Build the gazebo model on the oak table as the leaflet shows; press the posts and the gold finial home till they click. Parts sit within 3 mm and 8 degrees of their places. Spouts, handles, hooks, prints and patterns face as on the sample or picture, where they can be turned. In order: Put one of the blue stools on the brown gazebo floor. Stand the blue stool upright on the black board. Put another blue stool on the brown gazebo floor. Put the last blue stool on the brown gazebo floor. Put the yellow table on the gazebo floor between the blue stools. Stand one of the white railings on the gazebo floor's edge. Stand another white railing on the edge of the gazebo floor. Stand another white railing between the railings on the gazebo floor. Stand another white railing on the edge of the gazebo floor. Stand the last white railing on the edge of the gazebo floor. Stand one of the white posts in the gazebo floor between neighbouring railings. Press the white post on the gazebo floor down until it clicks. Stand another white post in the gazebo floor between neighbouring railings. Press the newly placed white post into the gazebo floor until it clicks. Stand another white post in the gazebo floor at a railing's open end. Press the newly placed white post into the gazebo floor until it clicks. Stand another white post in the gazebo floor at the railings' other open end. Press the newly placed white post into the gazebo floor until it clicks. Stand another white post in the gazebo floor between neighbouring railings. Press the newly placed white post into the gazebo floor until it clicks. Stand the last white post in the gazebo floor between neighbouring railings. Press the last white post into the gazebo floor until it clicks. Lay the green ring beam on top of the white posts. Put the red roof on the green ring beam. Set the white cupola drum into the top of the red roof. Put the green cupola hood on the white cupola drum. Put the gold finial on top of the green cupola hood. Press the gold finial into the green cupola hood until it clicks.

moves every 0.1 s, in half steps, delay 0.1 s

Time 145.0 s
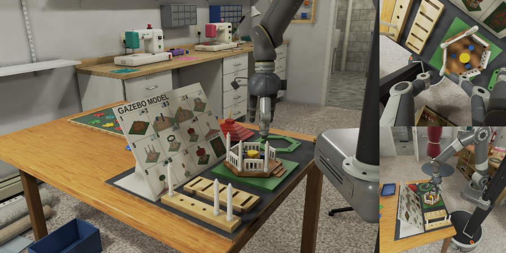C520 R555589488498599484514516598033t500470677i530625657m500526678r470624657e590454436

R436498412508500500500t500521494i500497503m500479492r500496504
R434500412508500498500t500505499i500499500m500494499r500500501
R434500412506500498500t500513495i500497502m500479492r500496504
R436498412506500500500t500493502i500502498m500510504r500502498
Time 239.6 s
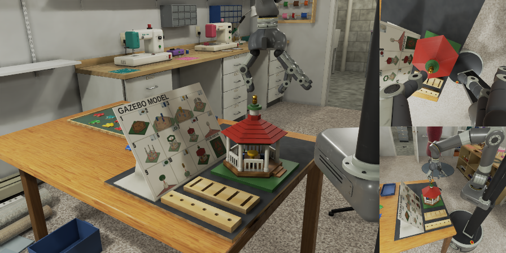C520 R561558502501600500594499465072t500451676i530623659m500547678r470622659e582453413

R515502494
R513504494r500503497
R508512498500500500500
R502520499
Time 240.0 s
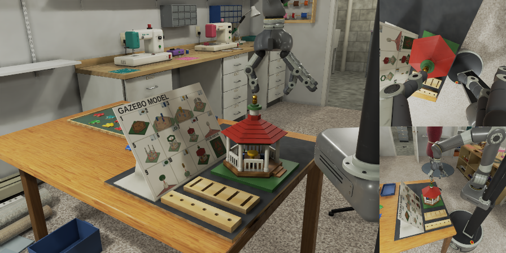C520 R564559501500600500594500465072t500451676i530623659m500547678r470621660e586452413

R500526500r500503497
R502530499
R501538498
R501544498t500502501r500503497
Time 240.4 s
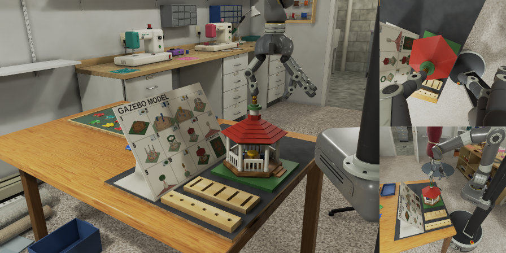C520 R564562502497600501594503465073t500450674i530623659m500547678r470620661e585452414

R503544495t500501502
R505540495t500501503r500503497
Rt500501504r500503497
Rr500503497
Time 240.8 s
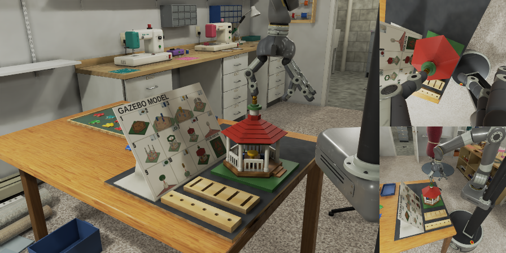C520 R564563502492600503593508465072t500451673i530623659m500547678r470619662e588451414

Rt500500505r500503497
R503540495t500500505r500503497
R503544495t500500505r500504496
Rt500500505
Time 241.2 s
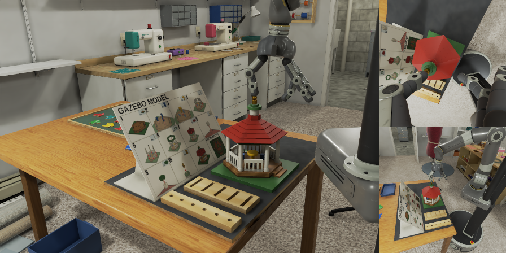C520 R564563502491600503593509465071t500452674i530623659m500547678r470616665e589450414

Rr500506495
R498504507499500498500m500499500
hold
Rr500505496
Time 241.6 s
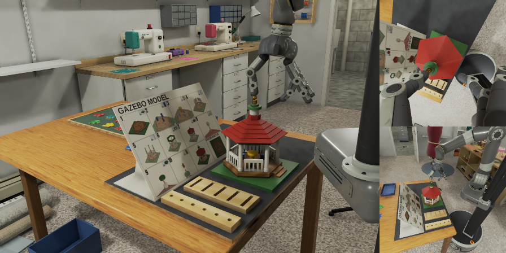C520 R563562503485599504593516466070t500453678i530623659m500547678r470618663e595449415

Rt500499501r500505496
Rt500500499r500505496
R501502496t500498500r500504496
R499492496t500499499r500503497
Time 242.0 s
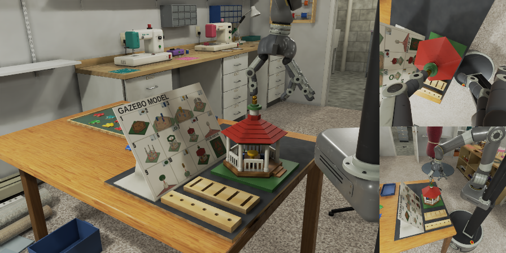C520 R564562503489599504593512465072t500451678i530623659m500546678r470622659e592450414

R498484499
R500478500
R500480500t500500498
hold
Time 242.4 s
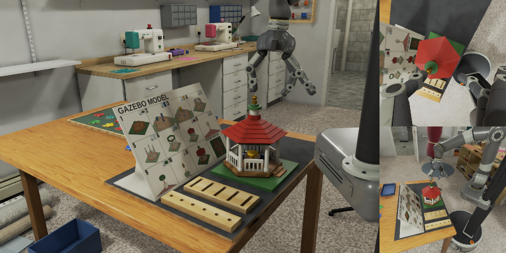C520 R563558503491600503593510466072t500451677i530623659m500546678r470624657e592450413

hold
hold
hold
Re512496505
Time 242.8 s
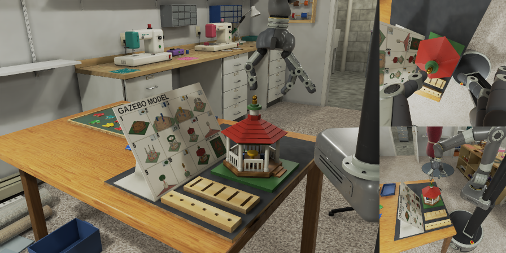C520 R563558503491600503593509466072t500451676i530623659m500546678r470625657e593449413

Re530492512
Re538490517
Re538492517
Re533494514
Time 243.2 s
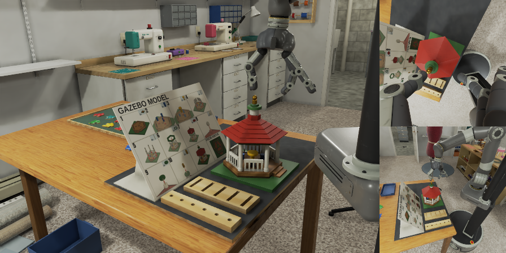C520 R563558503491600503593509466072t500451676i530623659m500546678r470625657e598448415

Re528496513
Re526498511
hold
Re517498508
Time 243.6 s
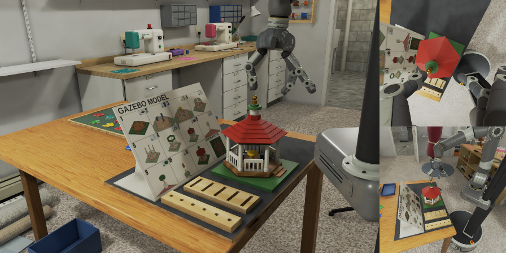C520 R563558503491600503593509466072t500451676i530623659m500546678r470625657e605447418

hold
Re512498507
R499500498
hold
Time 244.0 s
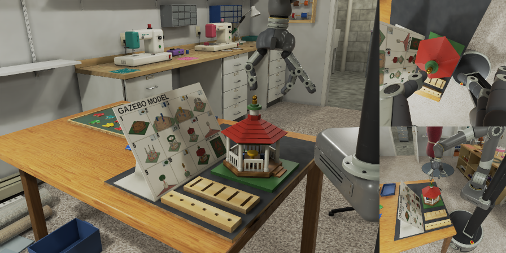C520 R563558503491600503593509466072t500451676i530623659m500546678r470625657e607447420

Re507500504
hold
hold
Re507500504
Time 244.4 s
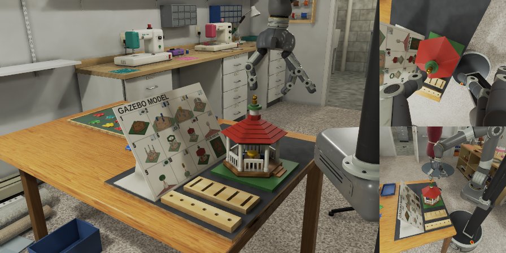C520 R563558503491600503593509466072t500451676i530623659m500546678r470625657e609447420

hold
hold
hold
hold
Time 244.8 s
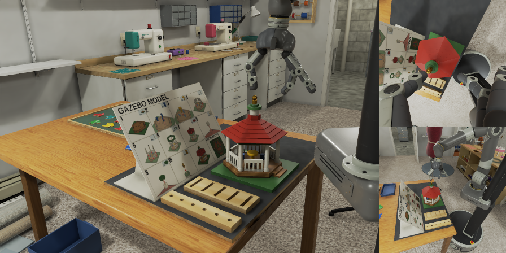C520 R563558503491600503593509466072t500451676i530623659m500546678r470625657e610447421

hold
Re507500504
hold
hold
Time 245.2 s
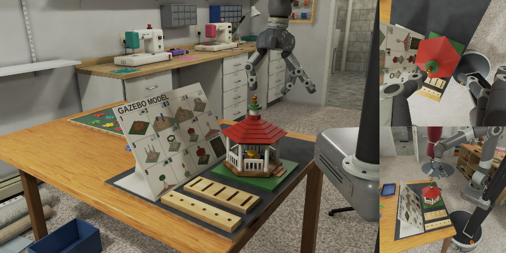C520 R563558503491600503593509465072t500451676i530623659m500546678r470625657e610447421

hold
hold
hold
R500488500
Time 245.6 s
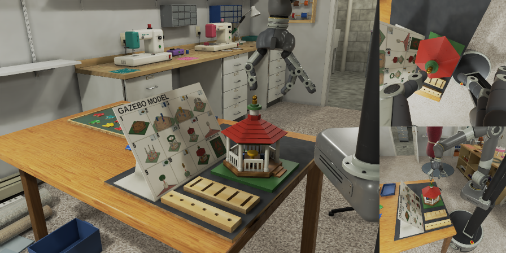C520 R563558503491600503593509466072t500451676i530623659m500546678r470625657e611447421

R500472500
R503450497
R507432490e530496475
R514428475e535496461
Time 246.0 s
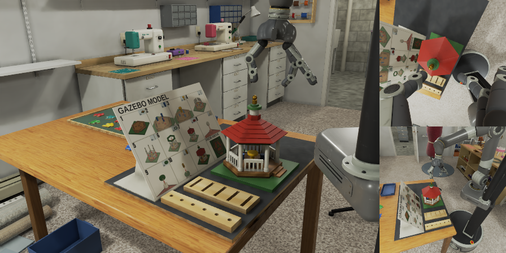C520 R563550502491600503593510466072t500451676i530623659m500546678r470625657e614446420

R523424463
R525432462500500500500
R516464475
R502492493
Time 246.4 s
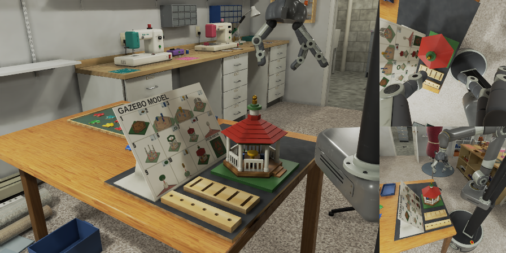C520 R568537495491599504593510465072t500451676i530623659m500546678r470625657e622446411

hold
hold
hold
hold
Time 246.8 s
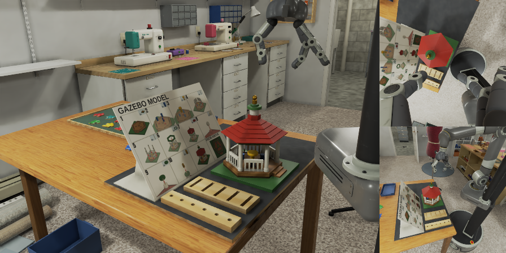C520 R568536495491600503593510465072t500451676i530623659m500546678r470625657e623446410

hold
hold
hold
hold
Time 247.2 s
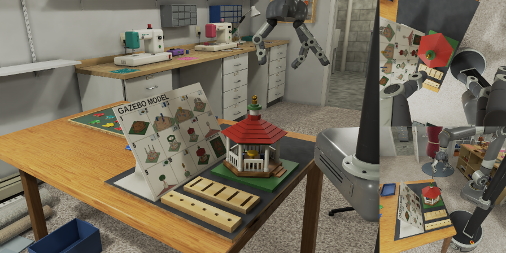C520 R568537495491600503593509465072t500451676i530623659m500546678r470625657e623446410

hold
hold
hold
hold
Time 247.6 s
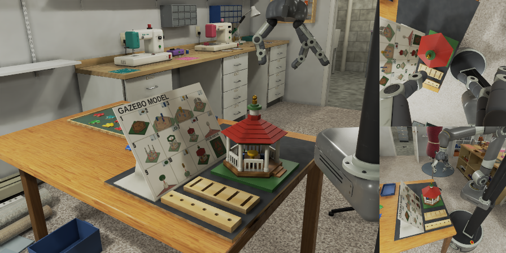C520 R568537495491600503593509465072t500451676i530623659m500546678r470625657e623446410

done
